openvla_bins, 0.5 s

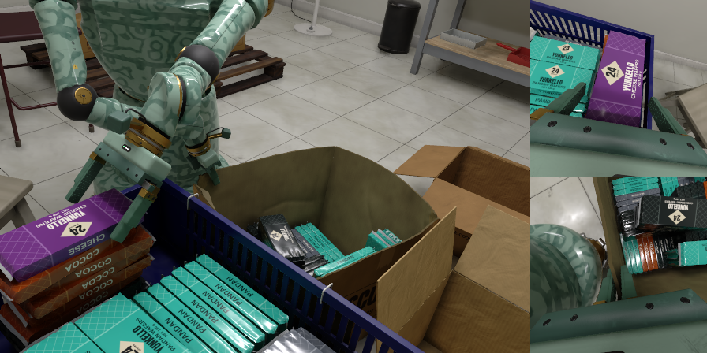R -151 8 1447, 25 71 66, 56 45 -70, 10. L -253 55 733, -55 83 -8, -74 -43 52, 110. Camera 1160, 10 -83 -54

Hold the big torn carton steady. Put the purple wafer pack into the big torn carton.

128 128 127 123 131 126 0 129 128 128 128 129 129 162
